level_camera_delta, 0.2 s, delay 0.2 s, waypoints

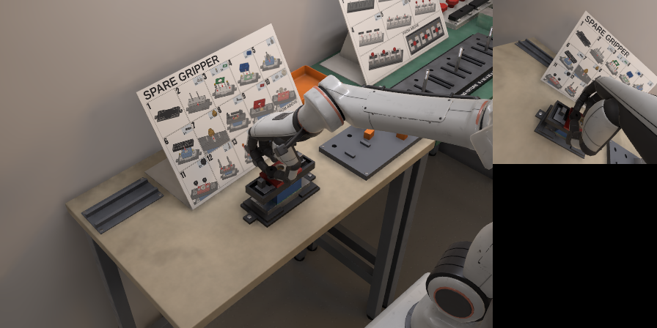R 25 849 904, 0 100 1, -66 -1 75, 8, tips 22 45 154, 27 85 156, 9 63 99, -14 59 88, -30 58 79. Base. Camera 942, -3 67 74, 100 4 0

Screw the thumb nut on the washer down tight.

R500499500500500500508t500494500i500506500m500500498r500501499l500500500 B500500500
